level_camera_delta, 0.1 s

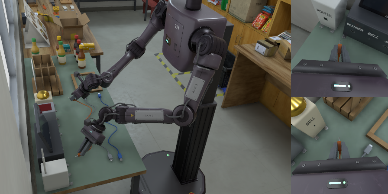R -336 977 1349, -60 76 27, 41 0 91, 11. L -210 975 930, -48 74 -47, -69 1 72, 11. Base. Camera 1032, 5 57 82, 100 -9 0

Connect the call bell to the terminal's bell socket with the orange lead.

R496499498500482500489 L492499520501518501489 B500500500
